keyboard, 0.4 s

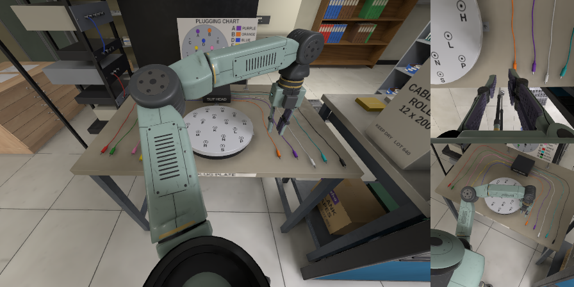R 211 354 431, -1 100 -5, 100 1 -4, 24. Base. Camera 1303, 0 71 70, 100 0 0

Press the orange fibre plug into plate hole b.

> d34 f33 w2 k3 q2
